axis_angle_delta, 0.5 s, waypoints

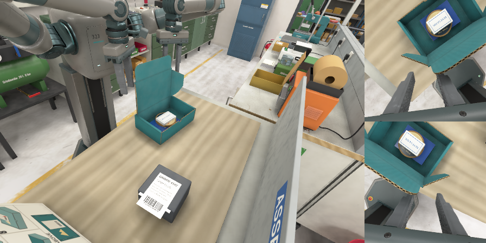R 429 -147 205, 10 4 -99, 41 -91 1, 47. L 440 103 205, 10 -5 -99, -49 -87 -1, 47. Base. Camera 930 -551 584, -39 66 -64, 80 59 12

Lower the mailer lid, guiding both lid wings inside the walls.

right position: 1.4 3.1 0.0; rotation: -0.72 -0.69 -0.01 0.4
left position: 1.2 -3.4 0.0; rotation: 0.68 -0.45 -0.57 0.8
base: 0.0 0.0 0.0
